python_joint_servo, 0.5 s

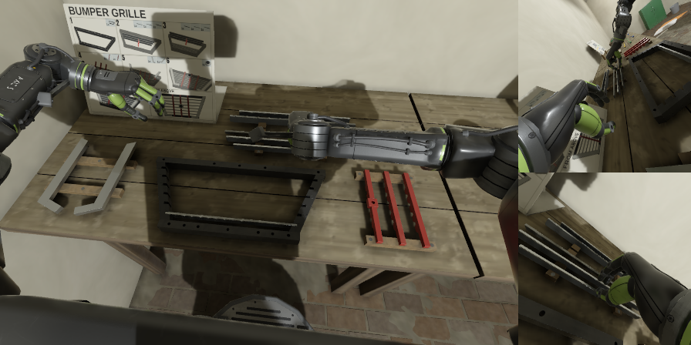R joints 78 25 -98 103 25 -76 91, 546 -38 56, 23 -1 -97, 97 1 23, 11, tips 15 33 124, 23 60 126, 6 60 125, -10 40 66, -21 39 60. L joints 68 50 -63 44 -45 88 88, 547 339 118, 6 -42 -91, -15 89 -42, 39, tips 15 -20 124, 24 -74 125, 7 -74 125, -10 -40 66, -22 -39 59. Torso joints 447. Base. Head 6 55. Camera 96 9 545, 57 6 -82, 11 -99 0
right.servo_j([1.356, 0.432, -1.709, 1.796, 0.431, -1.325, 1.583])
right.gripper.move(0.011)
right.move_thumb(0.015, 0.033, 0.124)
right.move_index(0.023, 0.060, 0.126)
right.move_middle(0.006, 0.060, 0.125)
right.move_ring(-0.010, 0.040, 0.066)
right.move_little(-0.021, 0.039, 0.060)
left.servo_j([1.189, 0.877, -1.095, 0.775, -0.783, 1.537, 1.534])
left.gripper.move(0.039)
left.move_thumb(0.015, -0.020, 0.124)
left.move_index(0.024, -0.074, 0.125)
left.move_middle(0.007, -0.074, 0.125)
left.move_ring(-0.010, -0.040, 0.066)
left.move_little(-0.022, -0.039, 0.059)
torso.move(0.447)
base.move(0.000, 0.000, 0.000)
head.move(0.106, 0.961)

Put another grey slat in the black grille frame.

right.servo_j([1.347, 0.433, -1.712, 1.796, 0.417, -1.322, 1.590])
right.move_thumb(0.015, 0.033, 0.125)
right.move_middle(0.006, 0.060, 0.126)
right.move_ring(-0.010, 0.040, 0.067)
left.move_middle(0.007, -0.073, 0.125)
left.move_little(-0.021, -0.039, 0.059)
